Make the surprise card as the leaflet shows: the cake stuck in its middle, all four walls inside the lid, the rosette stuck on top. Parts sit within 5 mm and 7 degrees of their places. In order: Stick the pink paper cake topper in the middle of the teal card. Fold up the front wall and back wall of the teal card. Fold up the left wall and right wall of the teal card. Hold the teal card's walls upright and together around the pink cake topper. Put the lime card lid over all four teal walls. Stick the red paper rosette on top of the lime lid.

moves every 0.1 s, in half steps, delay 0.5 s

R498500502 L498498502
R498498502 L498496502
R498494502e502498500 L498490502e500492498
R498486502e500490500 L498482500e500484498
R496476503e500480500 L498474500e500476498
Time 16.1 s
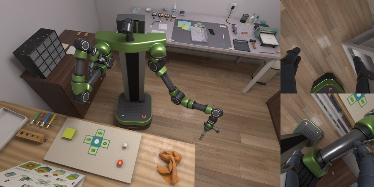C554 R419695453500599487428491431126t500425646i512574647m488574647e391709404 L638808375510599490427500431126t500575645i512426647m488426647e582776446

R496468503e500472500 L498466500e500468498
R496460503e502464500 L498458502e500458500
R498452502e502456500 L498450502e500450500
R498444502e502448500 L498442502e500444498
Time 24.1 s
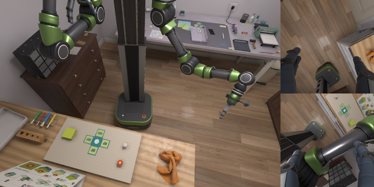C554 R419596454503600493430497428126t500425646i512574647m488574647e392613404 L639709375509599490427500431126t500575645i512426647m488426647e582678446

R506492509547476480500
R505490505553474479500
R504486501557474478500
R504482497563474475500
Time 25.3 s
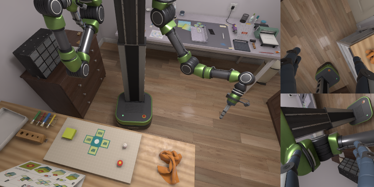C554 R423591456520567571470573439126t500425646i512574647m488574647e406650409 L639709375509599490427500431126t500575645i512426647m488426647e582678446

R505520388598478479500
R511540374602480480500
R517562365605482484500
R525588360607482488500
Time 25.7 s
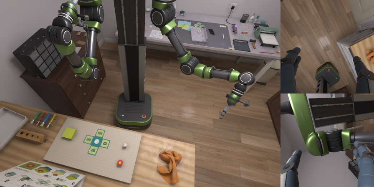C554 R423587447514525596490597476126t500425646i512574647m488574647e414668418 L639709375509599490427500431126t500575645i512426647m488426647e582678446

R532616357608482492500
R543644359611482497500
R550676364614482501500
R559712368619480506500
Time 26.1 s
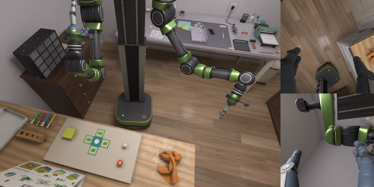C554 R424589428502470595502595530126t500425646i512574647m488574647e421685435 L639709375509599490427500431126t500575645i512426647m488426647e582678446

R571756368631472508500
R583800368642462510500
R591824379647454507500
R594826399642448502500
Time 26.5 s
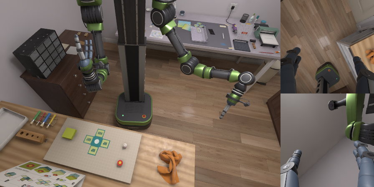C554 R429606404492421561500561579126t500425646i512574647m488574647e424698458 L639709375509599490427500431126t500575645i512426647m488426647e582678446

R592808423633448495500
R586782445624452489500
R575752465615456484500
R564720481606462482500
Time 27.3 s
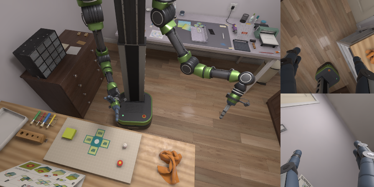C554 R456696365501433426459432561126t500425646i512574647m488574647e419705497 L639709375509599490427500431126t500575645i512426647m488426647e582677446

R505570503575492477500
R497550507570496480500
R494538511566500483500
R489528516562500483500
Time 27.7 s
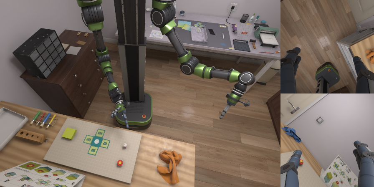C554 R464727362510480403443419511126t500425646i512574647m488574647e419705498 L639709375509599490427500431126t500575645i512426647m488426647e582677446

R486520523560502486500
R482514527557502488500
R481510532553502491500
R479506534550502494500
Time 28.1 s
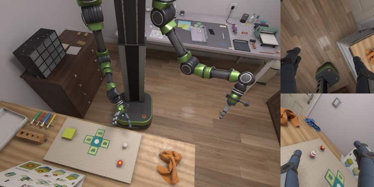C554 R466740362514519403433430477126t500425646i512574647m488574647e420705495 L639709375509599490427500431126t500575645i512426647m488426647e582677446

R480502538546500496500
R478498538542500497500
R478496538538502500500
R478494536535502500500
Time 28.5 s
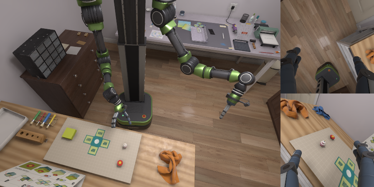C554 R464744365516545412428444459126t500425646i512574647m488574647e421705491 L639709375509599490427500431126t500575645i512426647m488426647e582678446

R477494534531502501500
R479494532527500502500
R480492528523500502500
R482492525521500503500
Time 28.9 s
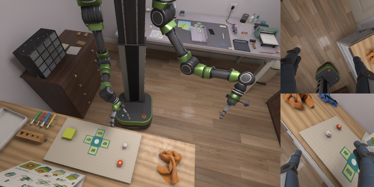C554 R461745372517568429426461445126t500425646i512574647m488574647e422705487 L639709375509599490427500431126t500575645i512426647m488426647e582678446

R485494521516500501500
R489496518513500502500
R492496514508500501500
hold
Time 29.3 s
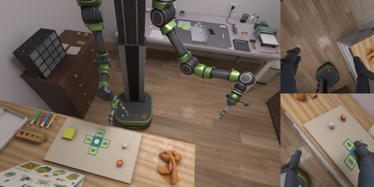C554 R458745378516579441426471440126t500425646i512574647m488574647e422705485 L639709375509599490427500431126t500575645i512426647m488426647e582678446

hold
R496498503
hold
hold
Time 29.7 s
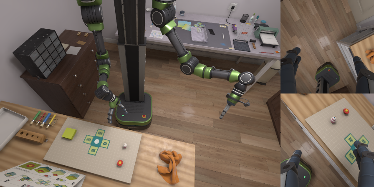C554 R456744381516584448426475437126t500425646i512574647m488574647e422705484 L639709375509599490427500431126t500575645i512426647m488426647e582678446

hold
hold
R497498505
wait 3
R498504502t500504500i500496500m500496500 L457516511495506497500t500496500i500504500m500504500
R498508502t500512500i500488500m500488500 L418538520493514495500t500488500i500512500m500512500
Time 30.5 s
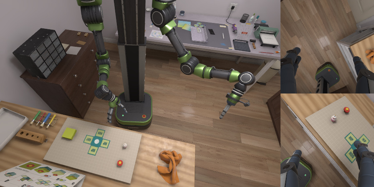C554 R455744381515585450426476437126t500425646i512574647m488574647e422705483 L639709375509599490427500431126t500575645i512426647m488426647e582678446

R496512503t500512500 L385554528489520494500t500488500i500512500m500512500
R496514503t500511499i500489499m500489499 L376558531489522494500t500489500i500511500m500511500
R496514503t500511499i500490499m500490499 L372560532489522494500t500489500i500511500m500511500
R498516502t500511500i500489500m500489500 L372562532489522494500t500489500i500511500m500511500
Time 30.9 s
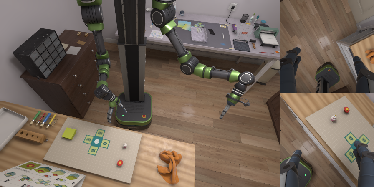C554 R455744382515585450426476437126t500425646i512574647m488574647e422705484 L638709375510599490427500431126t500575645i512426647m488426647e582678446

R500514502t500512500i500488500m500488500 L374564532489520494500t500489500i500511500m500511500
R500514502t500513498i500487498m500487498 L374564532489522494500t500489500i500511499m500511499
R498514502t500512494i500488494m500488494 L374564532489522494500t500489496i500511495m500511495
R498514502t500513488i500487488m500487488 L372562532487522494500t500489491i500512490m500512490
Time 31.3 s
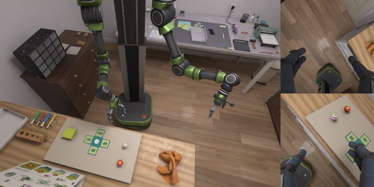C554 R455746382516585450426476437104t500439646i512560647m488560647e422705484 L622717379512598483421499439104t500561646i512440647m488440647e571689453

R498514500500502500500t500512486i500488486m500488486 L372562532487522496500t500487485i500513485m500513485
R498514500t500511490i500489490m500489490 L372562532489522496500t500491490i500507493m500507493
R498514502t500511495i500490495m500490495 L373562530489522494500t500497499i500501500m500501500
R498514502t500510498i500490498m500490498 L373564530489522494500t500499497i500501497m500501497
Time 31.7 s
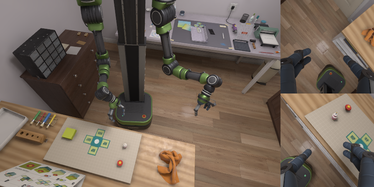C554 R455748382515585450426476437074t500454644i512545645m488545645e422705484 L602728384513596476414499449077t500548646i512453646m488453646e555699464

R498516502t500506499i500494499 L374564532487522494500t500500499i500500499m500500499
R498514502t500506500i500495500m500495500 L379560531489520494500t500497498i500503498m500503498
R498510502t500505500i500495500m500495500 L413542525491514495500t500499497i500501497m500501497
Rt500502499i500499500m500499500 L452522514t500500499i500500499m500500499
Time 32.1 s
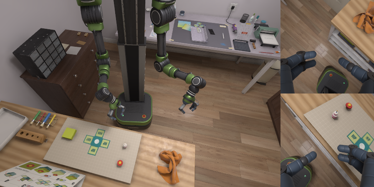C554 R455751382515585449426476438044t500469631i512530632m488530632e422705484 L581738388513594468408499460050t500534633i512467634m488467634e540704478

Rt500504498i500497499m500497499 L483508507498504500500t500498499i500501499m500501499
Rt500502500i500499500m500499500 Lt500501500i500499500m500499500
Rt500503499i500497499m500498499 Lt500498499i500501499m500501499
Rt500503499i500497499m500497499 Lt500501500i500499500m500499500
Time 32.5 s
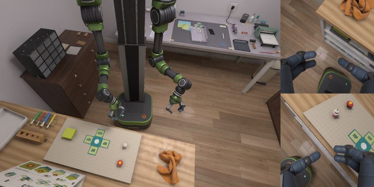C554 R455753382515585449425476438027t500478630i512522631m488521631e422705484 L561748392512591461404500471048t500533632i512468633m488468633e529705492

Rt500499500i500499500m500499500 Lt500498499i500501499m500501499
Rt500499501 L498498502t500497498i500502499m500502499
Rm500501501 L498498502
Rt500499501 L498498502t500501500i500500499m500500499
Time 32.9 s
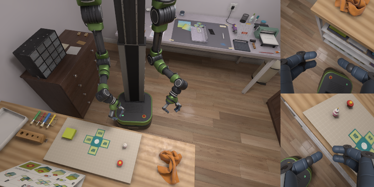C554 R455754382515585449425476438020t500481629i512519630m488519630e422705485 L558750394512591459404500473047t500532631i512469632m488469632e527705496

hold
Li500499500m500499500
L498498502
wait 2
B502498499
B506491496
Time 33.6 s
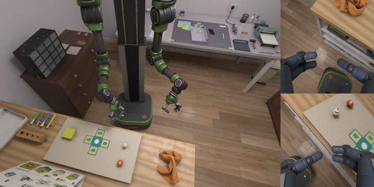C554 R455754382515585450425476438020t500481629i512518630m488518630e422705485 L558750394511591460404500473045t500532630i512469630m488469630e527705496

B513482493
L494498499 B521472489
B527463485
B532456482
B535451480
B538448478
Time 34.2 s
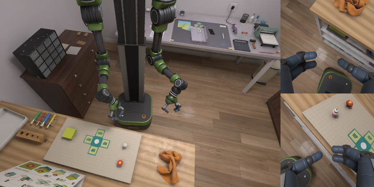C554 R453754381514585449425476438020t500481630i512518630m488518631e420705484 L556750393511591459403500474045t500532630i512469630m488469630e525705495

B539446478
B538447478
B536449479
B534453480
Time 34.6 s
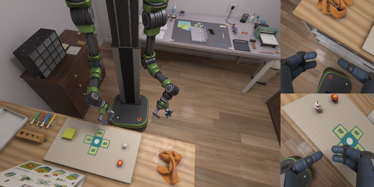C554 R432754372512585449423476441020t500481630i512518630m488518631e404705476 L535750379509591459402500478045t500532630i512469630m488469630e509705484

B530459483
B525466486
B519475489
B512484493
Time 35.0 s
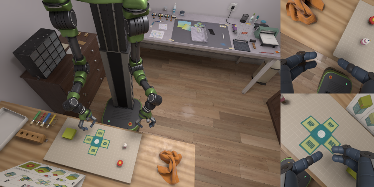C554 R399754360509585448419476446020t500481630i512518630m488518631e378705466 L503750360507591459401500484045t500532630i512469630m488469630e484705466

hold
hold
hold
R503498501500500500500
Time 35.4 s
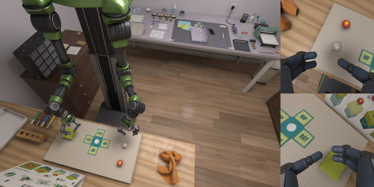C554 R372754352507585448416477451020t500481630i512518630m488518631e357705459 L475750347505591458401501489045t500532630i512469630m488469630e463705454

hold
hold
hold
hold
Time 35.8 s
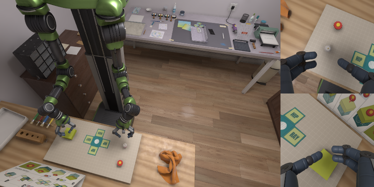C554 R366754351506585448416476452020t500481630i512518630m488518631e352705458 L470750344504591458400500491045t500532630i512469630m488469630e458705451

hold
hold
hold
hold
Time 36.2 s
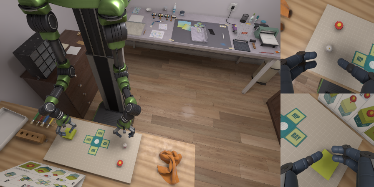C554 R367754350506585448416476452020t500481630i512518630m488518631e353705457 L470750344504591458400500491045t500532630i512469630m488469630e458705451

hold
E509508
E532532
E562562
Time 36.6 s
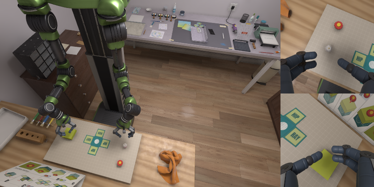C554 R367754351506585448416476452020t500481630i512518630m488518631e352705458 L470750344504591458400500491045t500532630i512469630m488469630e458705451

E586585
E590590
E573572
hold
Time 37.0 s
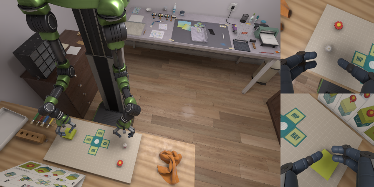C554 R367754350506585448416476452020t500481630i512518630m488518631e352705457 L470750344504591458400500491045t500532630i512469630m488469630e458705451

hold
hold
hold
hold
